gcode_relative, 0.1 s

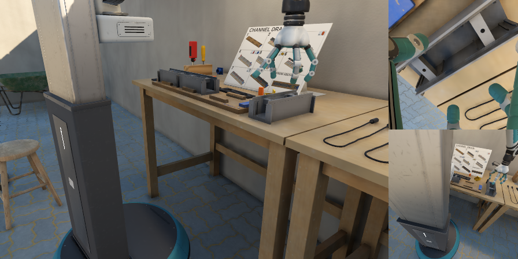R 395 -501 980, 0 0 -100, -17 -99 0, 96, tips 0 -56 147, 109 -35 133, 33 45 147, -33 45 147, -109 -35 133. Base. Camera -383 -900 1100, 64 69 -34, 73 -68 -1

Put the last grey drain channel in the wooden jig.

G91 G1 X-0.2 Y0.4 Z-2.8 A0.0 B0.0 C0.0 S96.3
